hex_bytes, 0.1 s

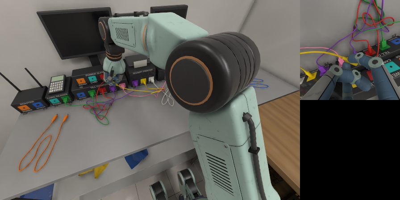R -174 367 460, -21 97 12, -85 -24 48, 16, tips 0 28 102, 9 -2 143, -10 -3 143. Base. Head -21 47. Camera 490, 0 73 68, 100 0 0

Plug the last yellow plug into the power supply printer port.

7C28338127FF79496BD7E800800800800800800800800800800800800800800
